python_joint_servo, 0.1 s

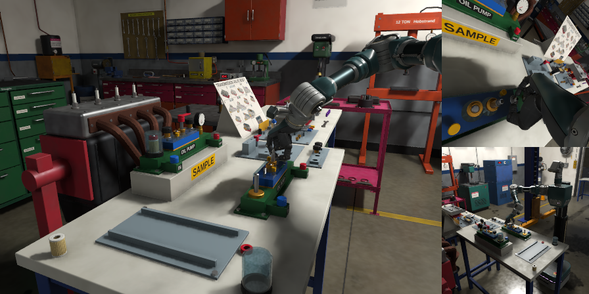R joints 93 62 -115 117 -136 78 -74, 503 -276 72, -3 0 -100, 78 -63 -2, 11, tips 18 28 107, 18 63 108, 7 45 64, -10 41 58, -22 41 52. Torso joints 727. Base. Camera 268 651 392, 41 -87 -28, -91 -42 -1
arm.servo_j([1.625, 1.078, -2.016, 2.048, -2.375, 1.358, -1.285])
arm.gripper.move(0.011)
arm.move_thumb(0.018, 0.028, 0.107)
arm.move_index(0.018, 0.063, 0.108)
arm.move_middle(0.007, 0.045, 0.064)
arm.move_ring(-0.010, 0.041, 0.058)
arm.move_little(-0.022, 0.041, 0.052)
torso.move(0.727)
base.move(0.000, 0.000, 0.000)

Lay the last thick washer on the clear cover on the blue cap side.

arm.servo_j([1.627, 1.078, -2.014, 2.049, -2.373, 1.360, -1.286])
arm.gripper.move(0.020)
arm.move_thumb(0.017, 0.022, 0.107)
arm.move_index(0.017, 0.071, 0.108)
arm.move_middle(0.007, 0.044, 0.069)
arm.move_ring(-0.010, 0.040, 0.062)
arm.move_little(-0.022, 0.041, 0.054)
